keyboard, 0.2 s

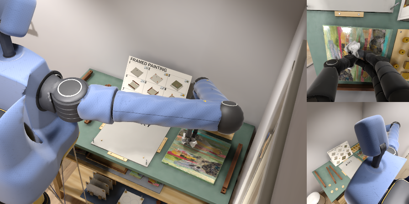R 274 1442 1231, 0 100 0, 45 0 89, 0, tips 0 -10 177, 15 4 179, -15 5 179. Base. Camera 1571, 3 70 72, 100 -5 0

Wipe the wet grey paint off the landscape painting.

> a6 f7 w6
